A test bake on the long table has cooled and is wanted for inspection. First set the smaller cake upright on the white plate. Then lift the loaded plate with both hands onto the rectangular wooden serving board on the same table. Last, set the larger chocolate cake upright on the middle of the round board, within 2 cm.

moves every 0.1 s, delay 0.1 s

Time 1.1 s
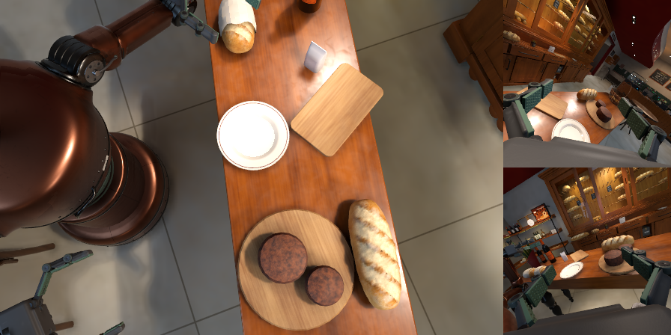C576 R432689235589507545545510411138e318739167 L494677369578507437442470425138e442755438

hold
R503500500500501501500
R509502500500502502492
R521504500500504504500
R535507501499506506500
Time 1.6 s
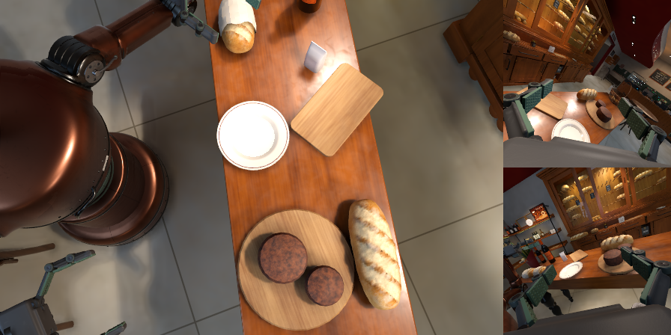C576 R434689235589509544543511410131e318735166 L494677369578507437442470425138e442755438

R540508501499507507500
R537507500499507507500
R530506499500506506500
R525505499500505505500
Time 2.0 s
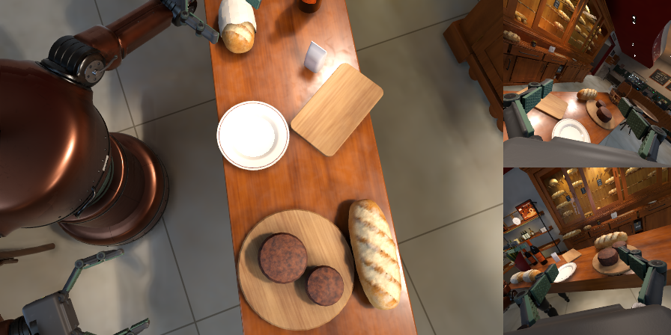C576 R445691235591515538537513408130e320719164 L494677369578507437442469425138e442755438

R524505499500505504500e505445505
R523505499499505504500e512458503
R523504499499505504500e522476499
R528505498499505505500e545505491
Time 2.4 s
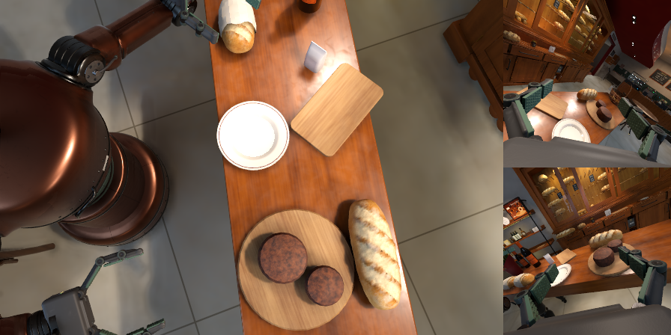C576 R453693235592520533531515406130e322702165 L494677369578507437442470425138e442755438

R537507499500507507500e568524489
R544509500500508509500e581528491
R552510501499510510500
R563512502498512512500
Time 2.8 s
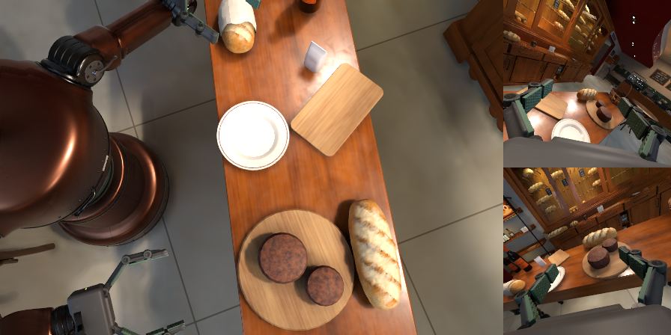C576 R464695234593526527523517404130e339706162 L494677369578507437442470425138e442755438

R573515502498514514500
R580517502498516516500
R581520504498518519500
R580523505498521522500 L499499500
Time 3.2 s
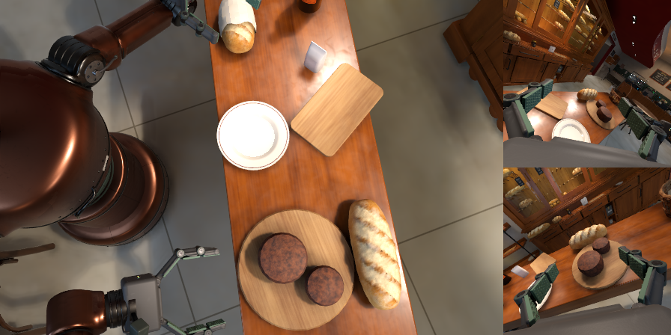C576 R487700234590541513507517402130e370709165 L494677369578507438442470424138e442755438

R578527508498524525500
R573530510498527527500e593464573
R566532512497529528500e585462583
R559532511497528527500e573464588
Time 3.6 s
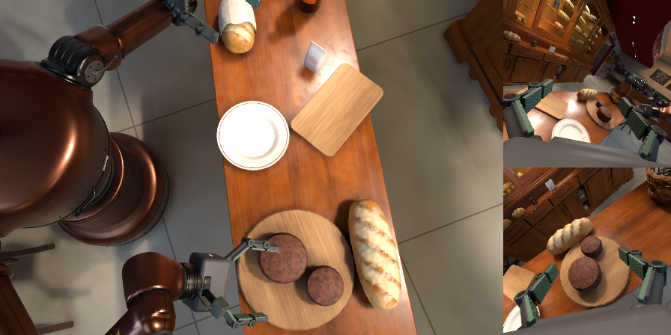C576 R512709237576564491478514404130e402702182 L494677369578507438442470424138e442755438

R552534508497525524500e561476587
R544538501498518518500
R536540495498512511500
R526535492
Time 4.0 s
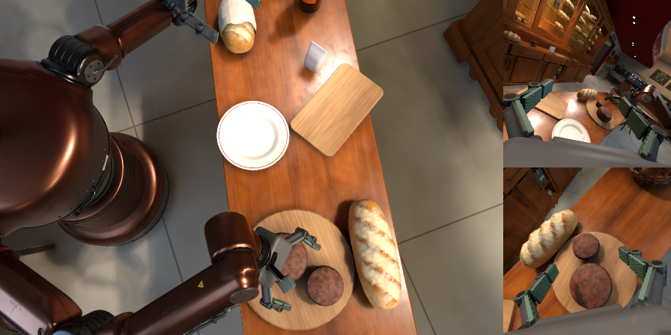C576 R530721239551581471450501413130e425693213 L494677369578507437442469424138e442755438

R517527492
hold
R503508497501500500500
R501503499
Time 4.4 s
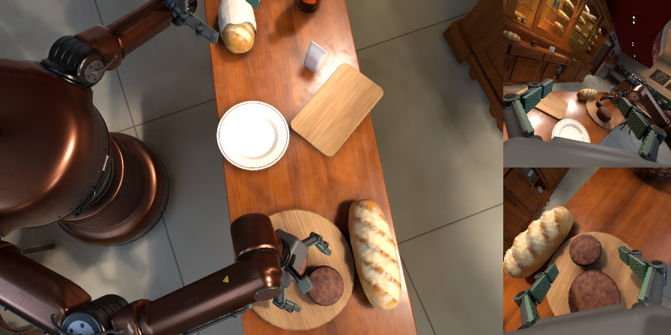C576 R534727237549581470448500414130e427695216 L494677369578507437442470425138e442755438

hold
hold
R502505500
R505510500
R510518498
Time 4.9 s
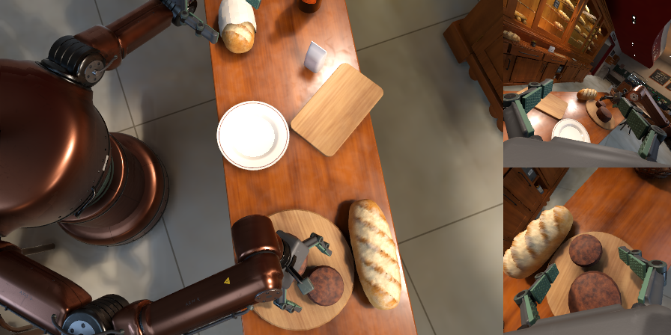C576 R534728237549582470448500414130e427695216 L494677369578507437442469425138e442755438

R514524496
R517528492
R517528490500500500475
R515525491
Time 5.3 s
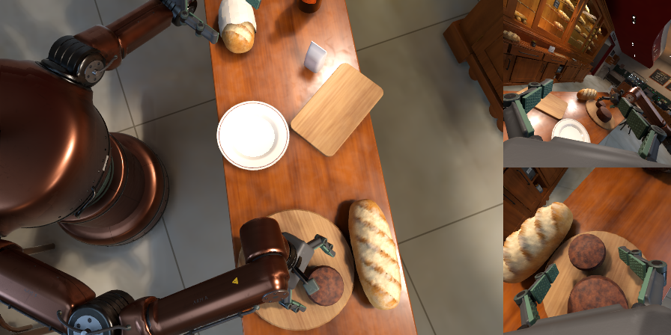C576 R538734236549582470448500414130e429699219 L494677369578507437442469425138e442755438

R511519493
R507511496
hold
hold
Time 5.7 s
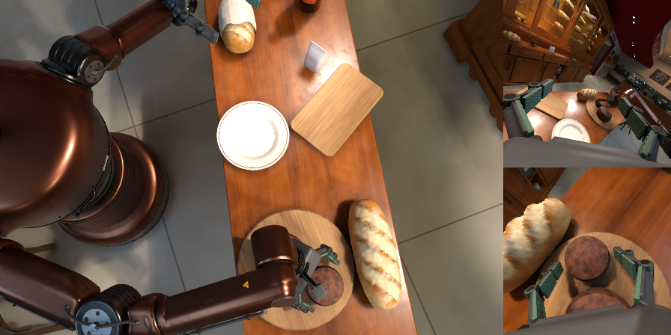C576 R543742233549582470448500414105e431702221 L494677369578507437442470425138e442755438

R499500500500500499486
R499499500
hold
hold
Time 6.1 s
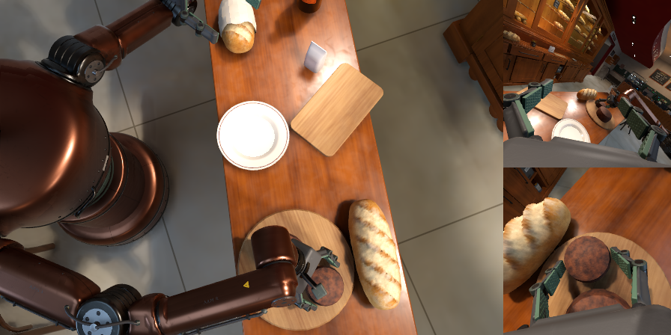C576 R543742233549582470448500414101e430702221 L494677369578507437442469425138e442755438

hold
hold
R500500500500500500490
R500499500500500500490
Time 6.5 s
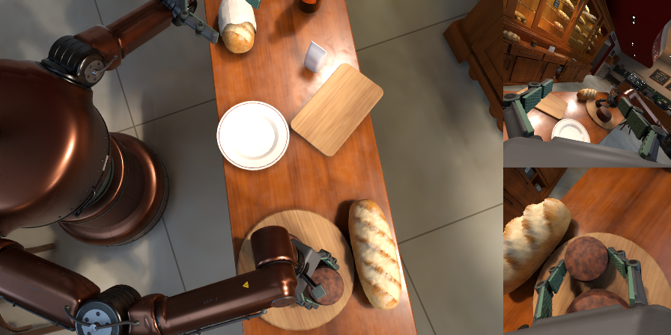C576 R543742233550582470448500414092e430702220 L494677369578507437442469425138e442755438

R499499500500500500490
hold
R499498500500500500490
R499498500500500500490
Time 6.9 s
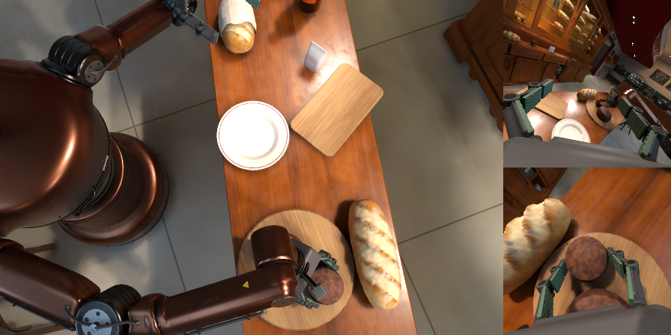C576 R543741233550582470448500414087e430702220 L494677369578507437442469425138e442755438

R499498501500500500490
hold
R499499500
hold
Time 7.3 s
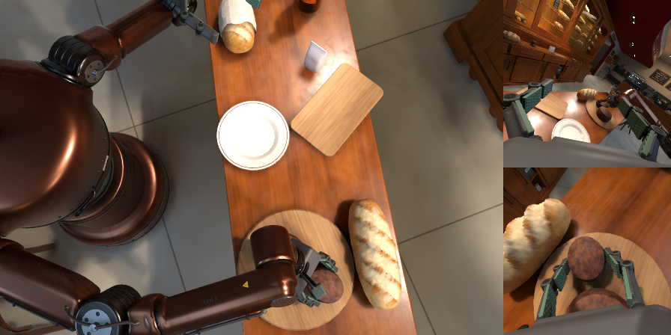C576 R543741233549582470448500414078e430702220 L494677369578507437442469425138e442755438

R499499500
R499499500500500500497
hold
hold
hold
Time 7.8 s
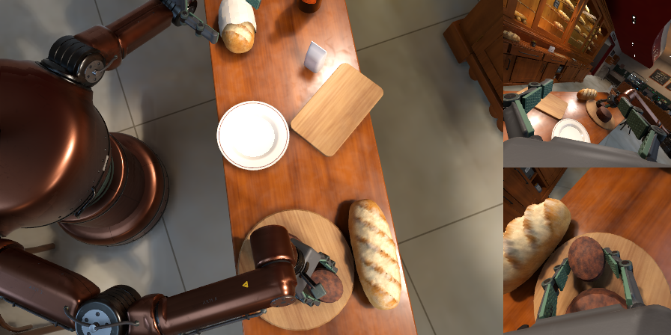C576 R542741233549582470448500414076e430702220 L494677369578507437442469425138e442755438

R499499500
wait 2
R499493500
R499487500
R499474500
R499462501
R498450503500499500500
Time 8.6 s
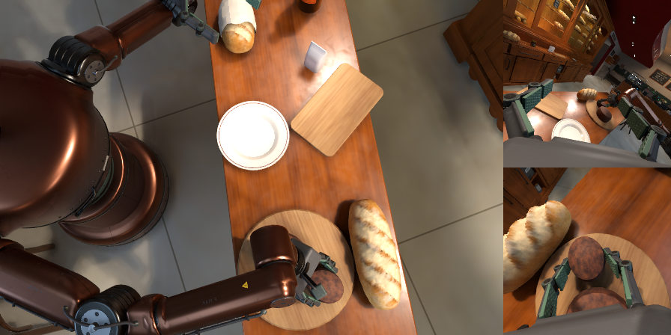C576 R542739233549582470448500414076e430700221 L494677369578507437442469425138e442755438

R495446508500497500500
R490452521500494499500
R483464536500489499500
R476480552500485500500
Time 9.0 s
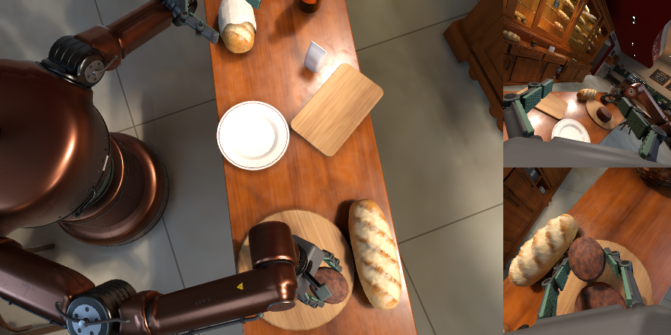C576 R541723235550582472451500413076e430692224 L494677369578507437442469425138e442755438

R471490562499482500500
R468496569500480500500
R467498572500479500500e500509495
R467499572500479500500
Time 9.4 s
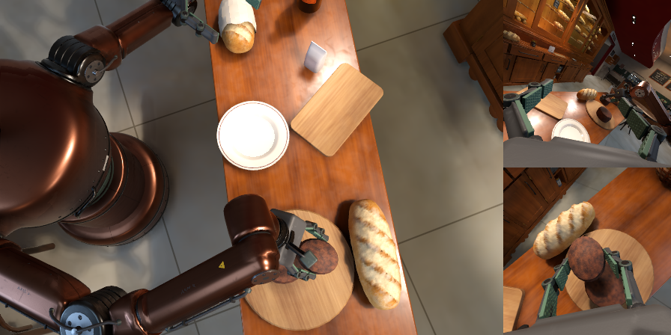C576 R532718256555581482469500405076e428692220 L494677369578507437442469425138e442755438

R466500572500479501500
R466500573500478501500
R466499573500478501500
R466499573500478500500
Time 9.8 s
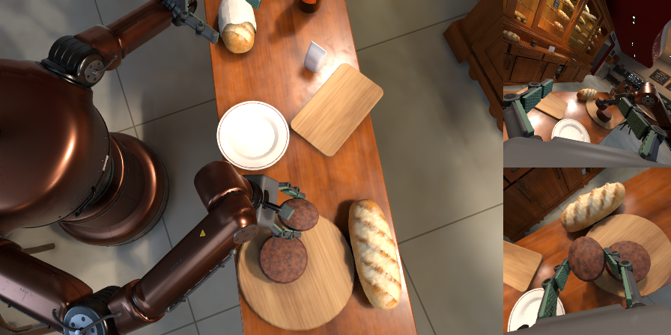C576 R522718279558582495492499400076e429694222 L494677369578507437442469425138e442755438

R467498572501479500500
R466499573501479500500
R467498572501479500500
R468499567500480500500
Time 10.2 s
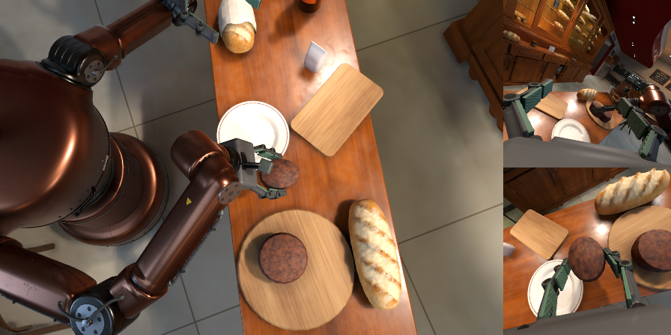C576 R512718302557582509515500401076e432695227 L494677369578507437442469425138e442755438

R471501561500481500500
R475506553500484500500
R478514545501486500500
R483524535500490500500
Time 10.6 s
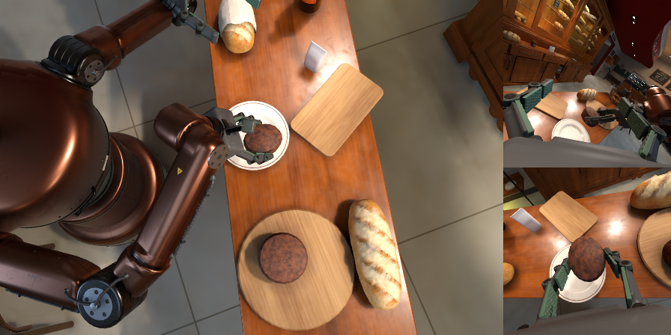C576 R503719321554582520535499406076e434696234 L494677369578507437442469425138e442755438

R487533526500492500500
R492538516
R495539509501497500500
R497533504
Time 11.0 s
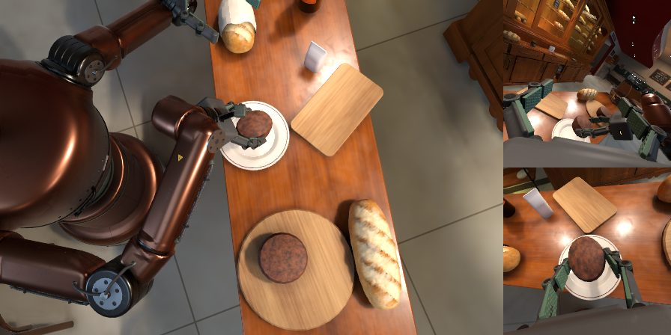C576 R499730330553582524542499409076e435702236 L494677369578507437442469425138e442755438

R498525501
R499514500
hold
hold
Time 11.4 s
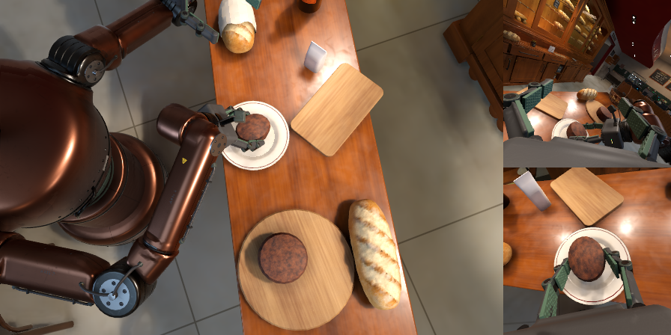C576 R499737330552581525543500410076e435706235 L494677369578507437442469425138e442755438

hold
hold
R499501499
R499504499
R499509499
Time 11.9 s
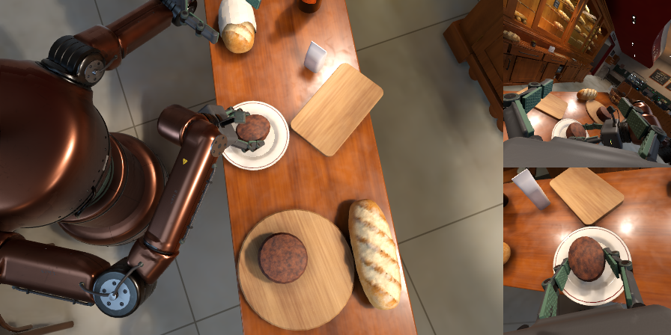C576 R499738330552582525543500410076e435706235 L494677369578507437442469425138e442755438

R499513499
R499513499
R499511499500500500540e500510499
hold
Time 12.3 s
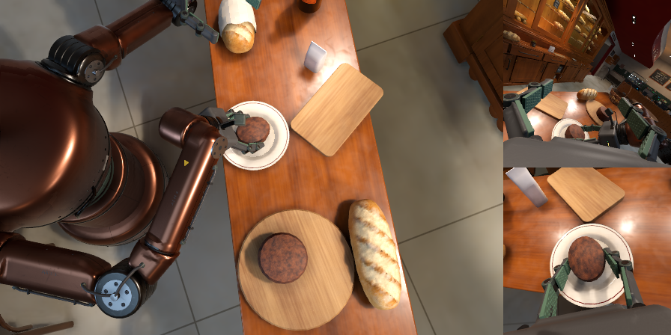C576 R499743330552582525543500410076e435709234 L494677369578507437442469425138e442755438

hold
hold
hold
hold
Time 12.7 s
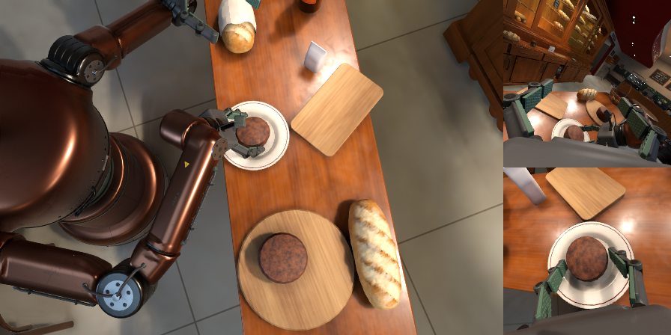C576 R499744330552582525543500410104e435710234 L494677369578507437442469425138e442755438

hold
hold
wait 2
R497494499 L498503499499499503500
R494488498 L497508498499497506500
